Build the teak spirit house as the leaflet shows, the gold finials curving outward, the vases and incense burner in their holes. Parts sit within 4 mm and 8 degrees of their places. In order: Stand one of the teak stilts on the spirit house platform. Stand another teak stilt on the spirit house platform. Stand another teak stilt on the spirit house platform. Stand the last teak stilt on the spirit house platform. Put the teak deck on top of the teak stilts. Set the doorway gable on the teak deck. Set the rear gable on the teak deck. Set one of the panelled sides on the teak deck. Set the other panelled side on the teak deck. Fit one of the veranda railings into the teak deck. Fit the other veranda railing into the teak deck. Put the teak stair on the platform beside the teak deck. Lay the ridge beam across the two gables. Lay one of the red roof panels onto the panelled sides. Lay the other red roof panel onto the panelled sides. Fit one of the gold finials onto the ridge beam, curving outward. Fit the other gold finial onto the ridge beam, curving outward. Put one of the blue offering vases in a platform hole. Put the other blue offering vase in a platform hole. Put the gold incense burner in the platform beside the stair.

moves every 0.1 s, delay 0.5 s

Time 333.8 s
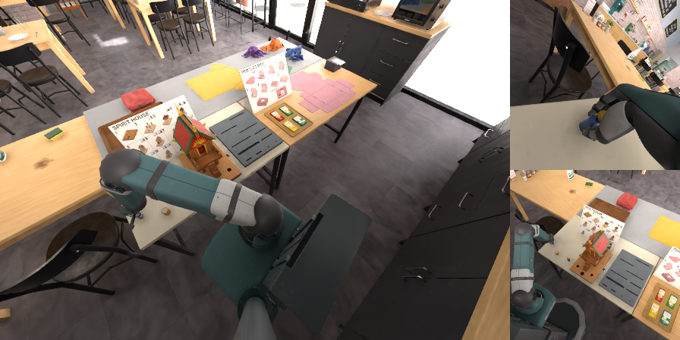C558 R352712315500600500402500521018t515531624i521564625m504564625e425584303 E449558

R500492500t501514496
R500487500
R500484500i499491497
R500486500
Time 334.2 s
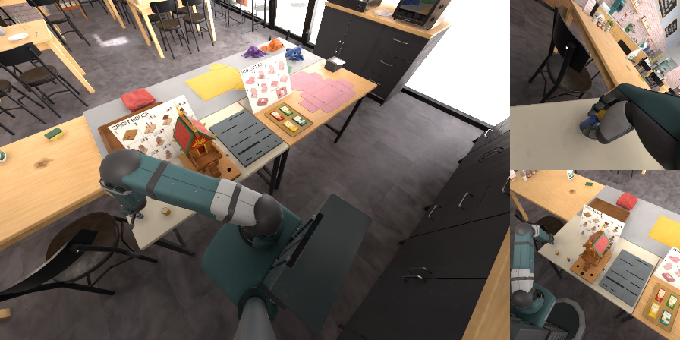C558 R352712315500600500402500521018t515531624i521563626m503563625e425584303 E449558

R500491500t502515495i500490497
R501496500
hold
R500499500t501516495m500494498
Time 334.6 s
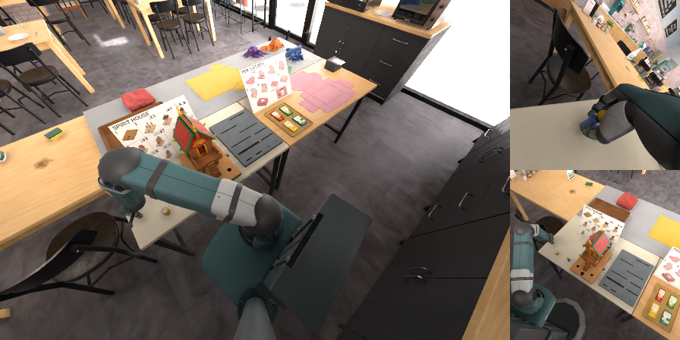C558 R352708315500600500402500521018t515531624i521563625m504563625e427580303 E449558

Ri499489497
hold
hold
R502495502
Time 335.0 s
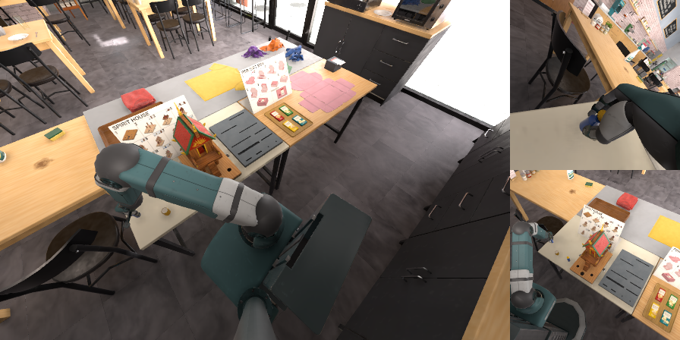C558 R352705315500600500402500521017t515531624i522563625m504563625e428578302 E449558

R505489504500501500500
R515485509500502500500
R526484516500504500500
R536485523500506500500
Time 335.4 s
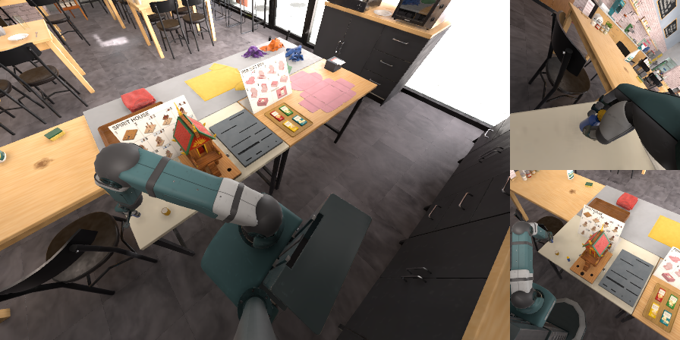C558 R352705315500600500402500521017t515531624i522563626m504563625e428578302 E449558

R542487527500508500500
R545490529500509500500t503516496
R545492530500509500500
R545493530500509500500
